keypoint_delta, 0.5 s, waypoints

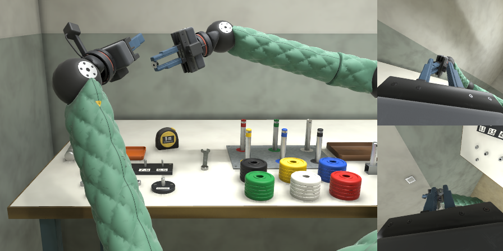R -79 119 1005, -81 29 -51, 32 95 3, 16. L -128 59 895, 37 -29 89, 83 -33 -45, 34. Camera 421, 0 27 96, 100 0 0

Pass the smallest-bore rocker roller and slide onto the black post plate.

R469525491519572513520552531 L496500494
